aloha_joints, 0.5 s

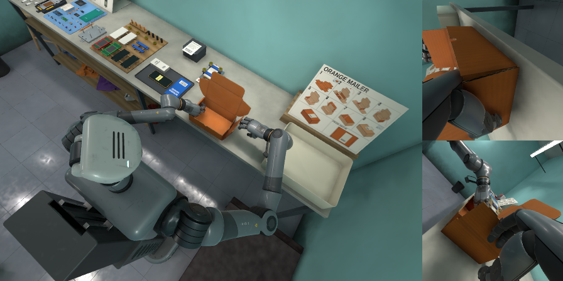R joints 36 49 -24 87 112 -68 -75, 611 -158 899, 20 41 -89, -3 91 41, 43, tips 16 18 124, 26 76 125, 6 77 125, -15 76 121. L joints 14 46 -37 113 31 -36 -56, 611 148 835, 82 12 -57, -7 99 12, 5, tips 17 -37 123, 24 -58 124, 6 -58 123, -13 -56 121. Torso joints 616. Base. Camera 55 -236 1775, 41 19 -89, 59 -80 10
[0.248, 0.807, -0.639, 1.974, 0.534, -0.620, -0.978, 0.05, 0.017, -0.037, 0.123, 0.024, -0.058, 0.124, 0.006, -0.058, 0.123, -0.013, -0.056, 0.121, 0.621, 0.861, -0.421, 1.514, 1.947, -1.183, -1.304, 0.44, 0.016, 0.018, 0.124, 0.026, 0.076, 0.125, 0.006, 0.077, 0.125, -0.015, 0.076, 0.121, 0.616, 0.000, 0.000, 0.000]

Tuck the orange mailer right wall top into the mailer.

[0.237, 0.801, -0.643, 1.955, 0.517, -0.592, -0.994, 0.00, 0.019, -0.055, 0.116, 0.023, -0.045, 0.119, 0.006, -0.058, 0.123, -0.013, -0.054, 0.120, 0.618, 0.786, -0.430, 1.517, 1.975, -1.114, -1.301, 0.60, 0.016, 0.009, 0.124, 0.027, 0.084, 0.125, 0.006, 0.088, 0.125, -0.015, 0.085, 0.121, 0.614, 0.000, 0.000, 0.000]
